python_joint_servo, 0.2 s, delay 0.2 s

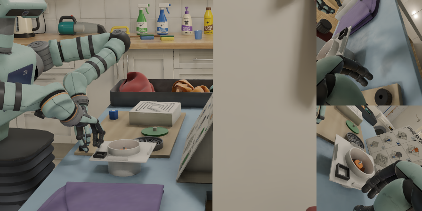R joints 60 102 -51 114 145 -48 -34, 480 -292 927, 8 14 -99, 49 85 17, 22, tips 12 22 104, 18 56 105, 3 57 105. L joints 107 45 -96 138 61 -66 97, 351 -19 847, 0 0 -100, -57 82 0, 53, tips 13 -7 104, 18 -73 105, 3 -72 105. Torso joints 161. Base. Camera 953 -1605 1400, -20 95 -25, 98 20 -2
right.servo_j([1.052, 1.777, -0.894, 1.994, 2.522, -0.840, -0.595])
right.gripper.move(0.022)
right.move_thumb(0.012, 0.022, 0.104)
right.move_index(0.018, 0.056, 0.105)
right.move_middle(0.003, 0.057, 0.105)
left.servo_j([1.868, 0.793, -1.679, 2.411, 1.056, -1.146, 1.695])
left.gripper.move(0.053)
left.move_thumb(0.013, -0.007, 0.104)
left.move_index(0.018, -0.073, 0.105)
left.move_middle(0.003, -0.072, 0.105)
torso.move(0.161)
base.move(0.000, 0.000, 0.000)

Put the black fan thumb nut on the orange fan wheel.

right.servo_j([1.052, 1.777, -0.894, 1.994, 2.523, -0.839, -0.596])
left.servo_j([1.825, 0.765, -1.712, 2.385, 0.995, -1.144, 1.704])
left.gripper.move(0.019)
left.move_thumb(0.013, -0.024, 0.104)
left.move_index(0.018, -0.054, 0.105)
left.move_middle(0.003, -0.055, 0.105)
